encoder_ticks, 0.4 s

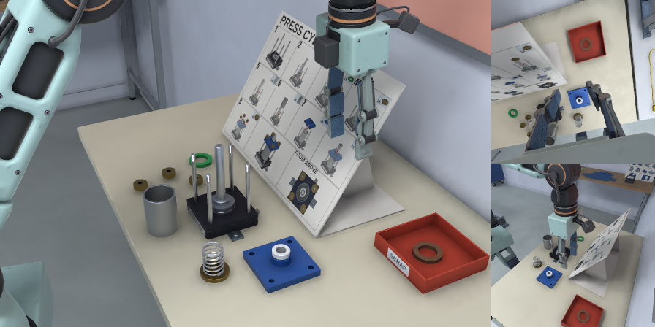R joints -17 28 1 71 -1 77 5, 573 172 1025, 7 2 -100, 23 -97 0, 62. Torso joints 245. Base. Camera 256 -566 1474, 17 83 -54, 98 -21 -1
1853,2362,2056,2857,2042,2922,2100,62,245,0,0,2048

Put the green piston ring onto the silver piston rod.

1768,2274,2080,2967,2032,2914,2210,62,245,0,0,2048
